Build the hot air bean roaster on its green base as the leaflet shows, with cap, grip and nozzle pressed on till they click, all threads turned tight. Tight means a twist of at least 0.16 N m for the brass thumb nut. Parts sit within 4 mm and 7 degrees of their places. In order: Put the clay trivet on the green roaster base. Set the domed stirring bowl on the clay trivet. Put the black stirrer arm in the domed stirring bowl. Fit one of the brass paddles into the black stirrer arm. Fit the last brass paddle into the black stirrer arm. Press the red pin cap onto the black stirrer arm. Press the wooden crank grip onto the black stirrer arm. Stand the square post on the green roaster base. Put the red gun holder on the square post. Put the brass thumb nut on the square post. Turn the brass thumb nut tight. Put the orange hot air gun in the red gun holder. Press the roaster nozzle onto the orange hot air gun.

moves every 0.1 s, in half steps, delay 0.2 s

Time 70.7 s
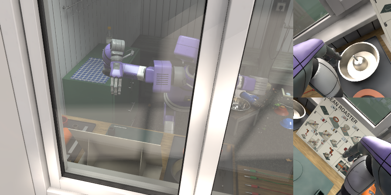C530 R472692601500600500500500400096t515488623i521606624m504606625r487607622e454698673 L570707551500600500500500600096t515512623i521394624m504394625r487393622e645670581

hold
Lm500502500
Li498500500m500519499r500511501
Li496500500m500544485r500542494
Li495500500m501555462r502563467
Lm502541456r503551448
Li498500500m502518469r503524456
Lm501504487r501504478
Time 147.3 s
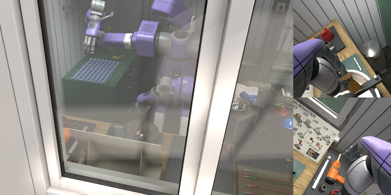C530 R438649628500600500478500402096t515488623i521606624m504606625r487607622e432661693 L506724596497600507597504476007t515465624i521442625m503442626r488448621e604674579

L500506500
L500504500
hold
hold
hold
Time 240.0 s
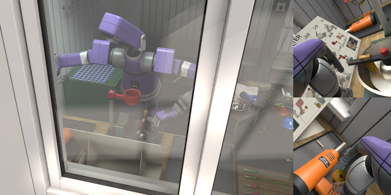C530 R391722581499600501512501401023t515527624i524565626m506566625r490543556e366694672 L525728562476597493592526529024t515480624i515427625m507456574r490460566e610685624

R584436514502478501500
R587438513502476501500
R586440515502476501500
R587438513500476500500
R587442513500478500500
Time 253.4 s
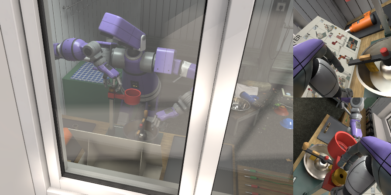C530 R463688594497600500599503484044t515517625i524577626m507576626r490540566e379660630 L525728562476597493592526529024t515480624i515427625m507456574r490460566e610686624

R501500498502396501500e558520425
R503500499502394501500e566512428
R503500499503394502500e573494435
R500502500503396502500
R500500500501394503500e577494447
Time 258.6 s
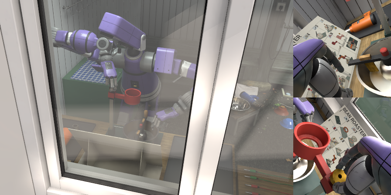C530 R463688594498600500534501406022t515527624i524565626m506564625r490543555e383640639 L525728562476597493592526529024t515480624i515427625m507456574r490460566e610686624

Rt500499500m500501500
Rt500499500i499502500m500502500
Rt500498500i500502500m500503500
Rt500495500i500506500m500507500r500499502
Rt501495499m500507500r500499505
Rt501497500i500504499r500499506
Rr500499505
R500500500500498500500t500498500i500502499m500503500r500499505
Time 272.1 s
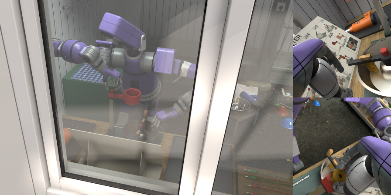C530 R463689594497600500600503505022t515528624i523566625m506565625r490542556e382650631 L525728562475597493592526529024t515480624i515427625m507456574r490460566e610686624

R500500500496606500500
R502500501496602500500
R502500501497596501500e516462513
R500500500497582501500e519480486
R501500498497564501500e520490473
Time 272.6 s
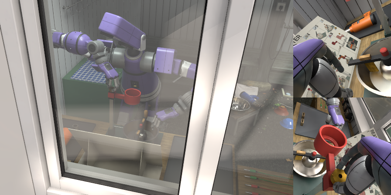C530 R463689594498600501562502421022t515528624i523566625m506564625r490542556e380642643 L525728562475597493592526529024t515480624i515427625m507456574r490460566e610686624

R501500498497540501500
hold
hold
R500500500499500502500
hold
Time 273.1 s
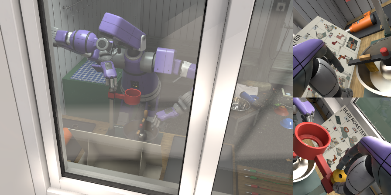C530 R463689594498600501534501406022t515527624i523566625m506564625r490542556e383640639 L525728562476597493592526529024t515480624i515427625m507456574r490460566e610686624

Rt503518495i499491498m500492497r500501499
Rt501508498i499496499m500496499r500501500
Rt500499500i500501500m500501500r500499500
Rt500499500r500499501
Rt500499500i500502500m500502500
Rt500498500i500502500m500502500
Rt500497500i500504500m500504500
Rt501495500i500504500m500506500r500499504
Rr500499505
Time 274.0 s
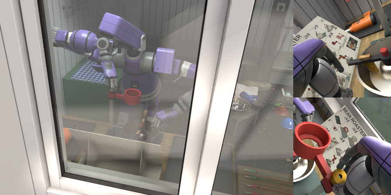C530 R463689594498600500534501406030t514524624i523569625m506568625r490542557e383640639 L525728562476597493592526529024t515480624i515427625m507456574r490460566e610686624

Ri500502500m501503500r500499505
Rr500499505e499506494
R502500501500490500500t500497500i500504500m501504500r500499504
R502500504500476500500t500497500i500504500m500504500r500500503e484534492
R501500503500448500500e470568488
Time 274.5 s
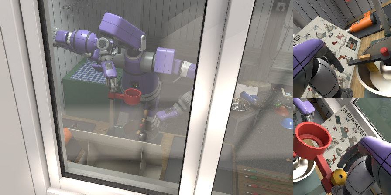C530 R463689594498600500535501406038t515520624i523573625m506573625r490540564e383640639 L525728562476597493592526529024t515480624i515427625m507456574r490460566e610686624

R499500502502418501500r500500501
R497502501502400501500
R498500499503394499500
R499500497503392499500
R499500497503392499500
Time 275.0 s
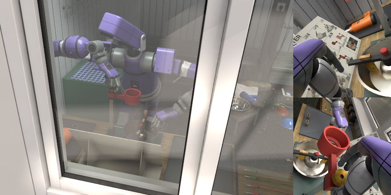C530 R463689594497600499584502446044t515517624i523577625m506577625r490540566e377655636 L525728562476597493592526529024t515480624i515427625m507456574r490460566e610686624

R501502498503396499500
R501502498502394501500e554520428
R501500498503392502500
R501500498503392502500e570502429
R503500499503392502500e577494433
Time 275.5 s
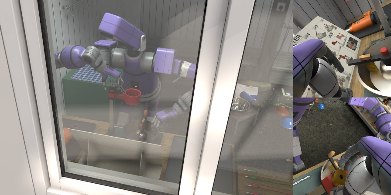C530 R463689594499600499592502540044t515517624i523577625m506577625r490540566e384665621 L525729562476597493592525529024t515480624i515427625m507456574r490460566e610686624

R502502501501396503500
R502502501501396503500e574476455 Le500504500
R501500498501392503500e569414482
R503498499500394504500e567366510
R502498501501396503500t500501500i500499500m500499500e573358528
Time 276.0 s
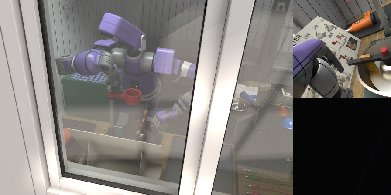C530 R464689594500600500517500599044t515517624i523577625m506577625r490540566e403664605 L525728562476597493592526529024t515480624i515427625m507456574r490460566e610686624

R499498502502412501500t500503500e564392530
R498498499502430501500t500501500i501500500e546430525
R498500499500460500500t500503500i500499500m500499500e525468514
R500500500500484500500t501510499i500495500m500495499r500500498
Rt500499500i499500500m500500501r499500500
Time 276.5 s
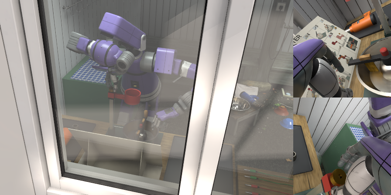C530 R464689594498600500442499582042t515519624i524576625m506576625r490540566e419636610 L525728562475597493592526529024t515480624i515427625m507456574r490460566e610686624

Rt500505500i500497500m500497500r500500499
Rt499500500i500497500r500500501
Rt500503500m500495500
Rt500503500i500496500m500495500
Ri500496500m500495500
Rt500503500i500496500m500495500
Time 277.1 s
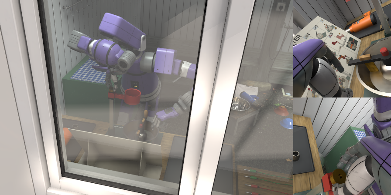C530 R464689594498600500440499580030t515525624i524570625m506570625r490540566e421634611 L525728562476597493592526529024t515480624i515427625m507456574r490460566e610686624

Rt500498500i500495500m500495500
Rt500502500i500499500m500499500
Rt501510498i499496499m500497498r500500499
Rt501519495i499494498m500495497r500500497
Rt501521494i499491498m500492497
R500500500500508500500i499490497m500491497r500500497
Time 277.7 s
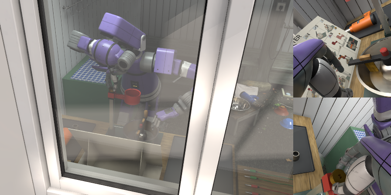C530 R464689594498600500440499580024t515527624i524567625m506566625r490540565e421634611 L525728562476597493592526529024t515480624i515427625m507456574r490460566e610686624

R500500500500522500500i499489497r500500497
R498500499497552501500e485494509
R498500499497584501500t503519494m499491497r500500497e465504510
R498500499498600499500e439532506
R498500499498606499500r500501497e420552506
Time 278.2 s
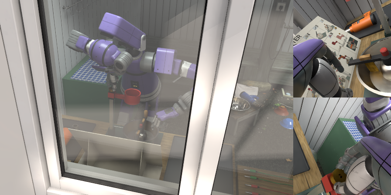C530 R464689594497600499473500596022t513528624i524566625m507565625r490540560e417634612 L525728562475597492592526529024t515480624i515427625m507456574r490460566e610686624

R497500501498604499500e414554516
R497500501498606499500e410558525
R497500501498606499500t506519494i498490497r500501499e411562535
R497500501498606499500
R500500500497606498500
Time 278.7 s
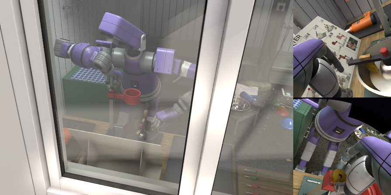C530 R463689594497600500557502582022t513528624i524566625m506565625r490541557e400646615 L525728562475597493592526529024t515480624i515427625m507456574r490460566e610686624

R500500500496606500500m500492497r500501499e436502573
R499500502497604501500e446504570
R499500502498606499500e455502566
R499500502496604500500e469492559
R500500500496604500500
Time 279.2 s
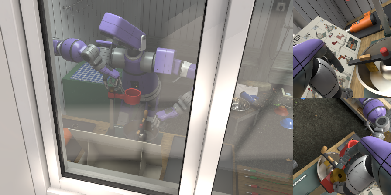C530 R463689594497600501599503489022t515528624i524567625m506564625r490543556e380650634 L525728562475597493592526529024t515480624i515427625m507456574r490460566e610686624

R502500501496602500500
R502500501497598501500e515452521
R502500501497588501500e520468494
R503500499496570502500e522484474
R501500498496546502500
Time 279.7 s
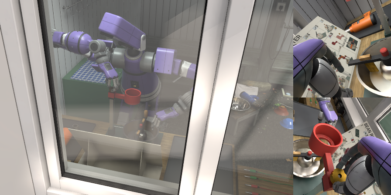C530 R463689594498600501553502415022t515528624i524567625m506564625r490543556e380641642 L525728562475597493592526529024t515480624i515427625m507456574r490460566e610686624

R501500498497520501500e510496488
hold
R501500498499500502500
hold
hold
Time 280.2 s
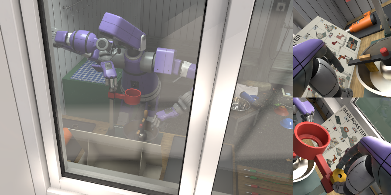C530 R463689594498600500534501406022t515528624i524567625m506564625r490543556e383640639 L525728562476597493592526529024t515480624i515427625m507456574r490460566e610686624

Rt502510498i499495499m500496499
Rt501500500i500499500m500499500
Rt500499500i500501500m500501500
R502500501t500499500i500502500m500502500
Rt500499500i500503500m500503500
Rt501498500i500503500m500503500
Rt501495500i500504500m500507500r500499504
Rr500498506
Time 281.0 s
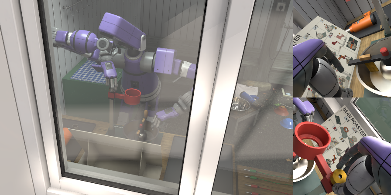C530 R463689594498600500534501406029t515525624i524570625m506567625r490543556e383640639 L525728562476597493592526529024t515480624i515427625m507456574r490460566e610686624

Rt500497500r500497507
Rr500499505
R500500500500492500500t500496500i499504500m500504500r500500504e493514496
R501500503500480500500e485532493
R500500504500454500500e474562488
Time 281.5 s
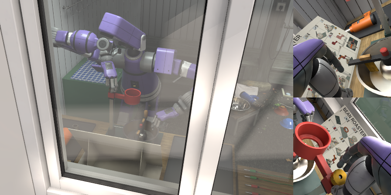C530 R463689594498600500535501406038t515520624i524573625m506573625r490540564e383640639 L525728562476597493592526529024t515480624i515427625m507456574r490460566e610686624

R500500504502422501500i500501500r500500501
R497502501502400501500
R499502497503396499500
R499500497503392499500
R499500497503394499500
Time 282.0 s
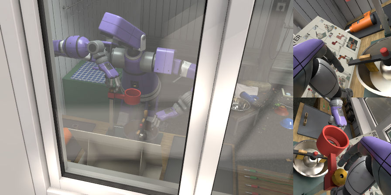C530 R463689594497600499588502453045t515517624i524577625m506577625r490541566e377657635 L525728562476597493592526529024t515480624i515427625m507456574r490460566e610686624

R501500498503390499500
R501502498503392502500e552522427
R503502499503390502500
R503500499502394501500e570502429
R501502498502394501500e573494435
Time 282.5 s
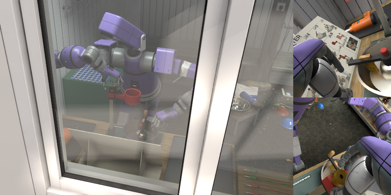C530 R463689594498600499592502539045t515517624i524577625m506577625r490541566e384665621 L525728562476597492592525529024t515480624i515427625m507456574r490460566e610686624

R500500500501392503500
R502500501501394506500e579480451 Le500500500
R503500499501392506500e571420479
R503500499501394503500e566368509
R502498501501394503500e573354528
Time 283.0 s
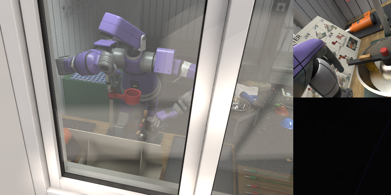C530 R464689594499600500508500600045t515517624i524577625m506577625r490541566e407659605 L525729562476597493592525529024t515480624i515427625m507456574r490460566e610686624

R499498502501406503500t500502500i500499500m500499500e568384532
R500498500502424501500t500509499i500496499m500496499r500500499e549424527
R500500500502454501500t500502500i500499500m500499500r500499500e528464516
R498500499500480500500t500509499i500496500m500496500r500500499
Rt500497501i500500501m500500501r500500501
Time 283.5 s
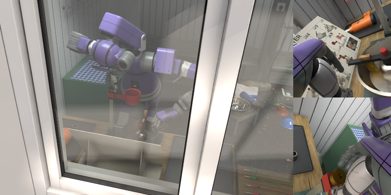C530 R464689594498600500440499580038t515521624i524574625m506575625r490541566e420636610 L525729562475597493592526529024t515480624i515427625m507456574r490460566e610686624

hold
Rt500502500i500496500m500496500
Rt500505500i500494500m500495500
Ri500494500m500495500
Rt500504500i500494500m500495500
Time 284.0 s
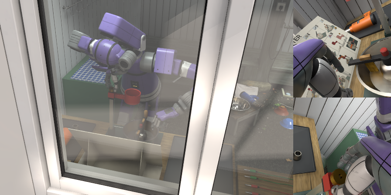C530 R464689594498600500436499577031t515524624i524570626m506571625r490540566e421634611 L525728562475597493592526529024t515480624i515427625m507456574r490460566e610686624

Rt500499500i500494500m500495500
Ri500499500m500495500
Rt500502499i500498499m500499499
Rt501512497i499495498m500498498r500500498
Rt501518495i499491497m500495497r500500497
Rt501516496i499492498
R502500501500508500500i499492498m500494498r500500497
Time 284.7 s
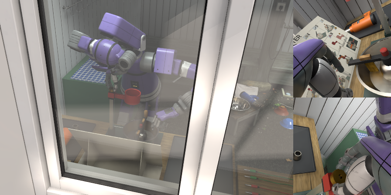C530 R464689594498600500436499577026t515525624i524566625m506566625r490540566e421634611 L525728562476597493592526529024t515480624i515427625m507456574r490460566e610686624

R500500500500520500500r500500497
R500500500498546499500i498491498m500493498
R498500499497578501500t502515497r500500497
R498500499497600501500e446524506
R498500499498606499500t502516496r500501497e426542507
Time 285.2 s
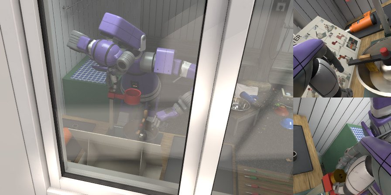C530 R464689594498600499457500590024t515527624i524565626m506566625r490540561e418635612 L525728562475597493592526529024t515480624i515427625m507456574r490460566e610686624

R498500499498606499500t502518495i499490497m499492497r500501497e418550513
R498500499498608499500t503519494i499489497m499491497e414554523
R498500499498606499500t503520494r500501498e413558532
R498500499498608499500
R497500501498608499500r500502499e423528560
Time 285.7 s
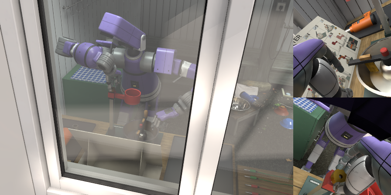C530 R463689594497600500542502591023t514527624i524565626m506566625r490541557e401644614 L525728562475597493592526529024t515480624i515427625m507456574r490460566e610686624

R499500502497606501500
R499500502497608501500
R499500502496606500500e454494571
R499500502497604498500e466498559
R500500500498602499500
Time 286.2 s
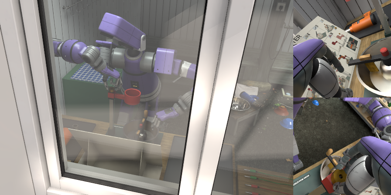C530 R463689594497600500600503503023t514527624i525565626m506566625r490544555e380650634 L525728562475597493592526529024t515480624i515427625m507456574r490460566e610686624

R500500500497600501500t504519494
R502500501496598502500e510456525
R502500501496592502500e517470496
R500500500497576501500e521486475
R499500497497554501500e520494470
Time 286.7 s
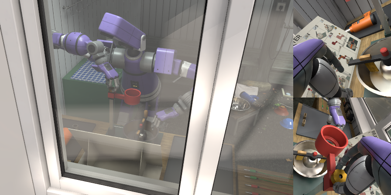C530 R463689594498600501563502422023t515527624i525565626m506566625r490544555e380642642 L525728562475597493592526529024t515480624i515427625m507456574r490460566e610686624

R499500497499530502500
hold
hold
Rt504519495
Rt502509498i499495499m500496499
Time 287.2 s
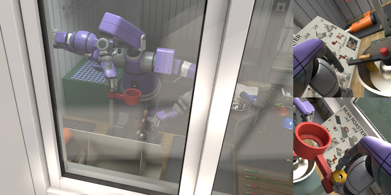C530 R463689594498600500534501406023t515527624i524565626m506566625r490544555e383641638 L525728562476597493592526529024t515480624i515427625m507456574r490460566e610686624

Rt499500500i500501500m500501500
Rt500499500
Rt500499500i500502500m500502500
Rt500498500i500502500m500502500
Rt500497500i500503500m500503500
Rt500495500i500507500m500505500r500498504
Rt501496500i499505500r500499505
Rt501498500r500499505
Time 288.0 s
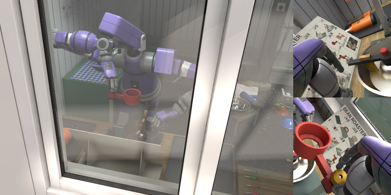C530 R463689593498600500534501406033t514522624i525570626m506570625r490543556e383641638 L525728562476597493592526529024t515480624i515427625m507456574r490460566e610686624

Rt500501500i499499500m501500500r500499505
R501500503500492500500t500497500i500504500m501504500r500499505e495514497
R501500503499478502500r500499504e485532493
R501500503500450500500
R499500502503418499500t500498500r500499501
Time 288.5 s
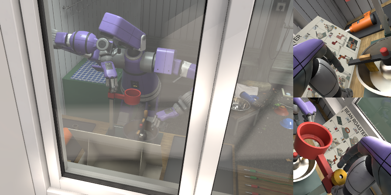C530 R463689594497600500541501409042t515519624i524576626m507575625r490541565e381644637 L525729562475597493592526529024t515480624i515427625m507456574r490460566e610686624

R497502501503398499500
R498502499503394499500
R499500497503394499500
R502500497503392499500e526536441
R501500498503394499500
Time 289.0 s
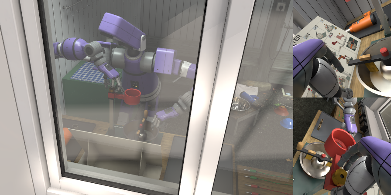C530 R463689594497600500593502464045t515517624i524577626m507577625r490540566e377657635 L525728562476597493592526529024t515480624i515427625m507456574r490460566e610686624

R501502498502392501500e552522427
R501502498502392501500
R501500498503390502500e573504428 Le500502500
R500500500503394502500e577494436
R502500501502392501500
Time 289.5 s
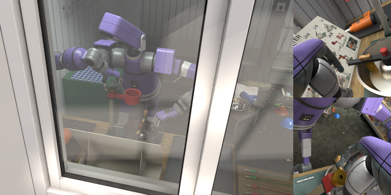C530 R463689594499600499581501558045t515517624i524577626m507577625r490540566e388665617 L525728562476597493592526529024t515480624i515427625m507456574r490460566e610686624

R502500501501390503500e578478453 Le500500500
R503502499501392503500e569418482
R502500501502392504500e570366510
R502498501501394503500t500501500i500498500m500499500e575360527
R500498500501406503500t500503500i500497500e568390532
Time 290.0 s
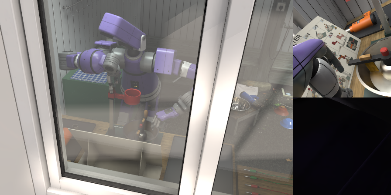C530 R464689594499600500486500599045t515517624i524577626m507577625r490540566e411650606 L525728562476597493592526529024t515480624i515427625m507456574r490460566e610686624

R500500500502430501500t501510499i499494499m499495499r500500499e546434525
R498498499500458500500t500504499i500497499m500498499r500500501
R498500499500482500500t500499500i500501500m500499500r500500501e508488505
R500500500r500500501
Rt500498501i500500501
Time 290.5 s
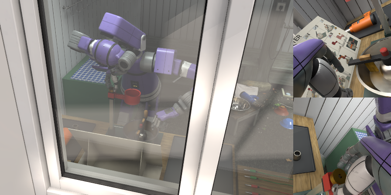C530 R463689594498600500436498577036t515522624i524573625m506574625r490540566e421634611 L525728562476597493592526529024t515480624i515427625m507456574r490460566e610686624

Rt500504500i500495500m500495500
Rt500505500i500494500
Rt500505500i500493499m500495500
Rt500504500i500494500m500495500
Rt500504500i500494500m500495500
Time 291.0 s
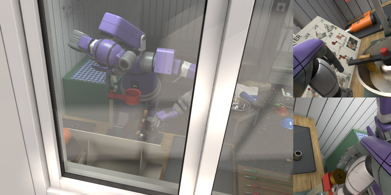C530 R464689594498600500436498577029t515524624i524568626m506569625r490540566e421634611 L525728562476597493592526529024t515480624i515427625m507456574r490460566e610686624

Rt500501500i500500499m500495500
Rt500499500i500501499m500495500
Rt500505499i499495499m500499499
Rt501513497i499491499m500496498r500500497
hold
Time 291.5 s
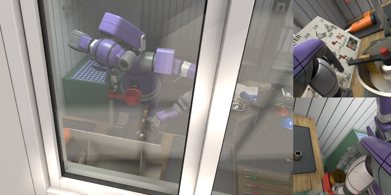C530 R464689594498600500436498577026t515525625i524567625m506564626r490540566e421634611 L525728562476597493592526529024t515480624i515427625m507456574r490460566e610686624

R500500500500508500500t501514496i499492498m499495498r500500497
R500500500498522499500t501515496i499491498m499494498r500500497
R500502500498550499500r500500497e479512499
R498502499498582499500r500500497
R498500499498600499500t503514496i498491497m500495498r500500497e445524507
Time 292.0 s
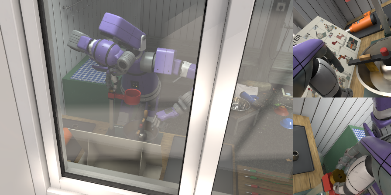C530 R464689594498600500446499584023t514527624i524565626m506564625r490540562e421634611 L525728562475597493592526529024t515480624i515427625m507456574r490460566e610686624

R498500499497608501500t504516496i498490497m500494498e427540510
R498502499498610499500t504518495i498489497m500493497r500501497e413558513
R497502501498610499500t504520494i498488496e410556525
R497500501498610499500e410556537
R497500501498608499500r500501499
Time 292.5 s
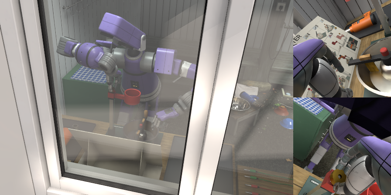C530 R464689593498600500545501589022t514527624i524565626m506563624r490541557e401645614 L525729562475597493592526529024t515480624i515427625m507456574r490460566e610686624

R497500501498608499500t505520494e424524563
R499500502496608500500
R499500502496610500500r500501499e444498576
R499500502496610500500
R499500502496608500500
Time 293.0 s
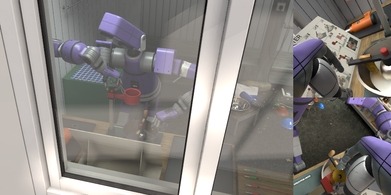C530 R463689593497600501599503510022t514527624i524565625m506563624r490542556e382650631 L525728562475597493592526529024t515480624i515427625m507456574r490460566e610686624

R501500503496602500500
R502500501497600501500
R502500501497596501500e515458521
R500500500497588501500e517478492
R500500500497572501500e521488475
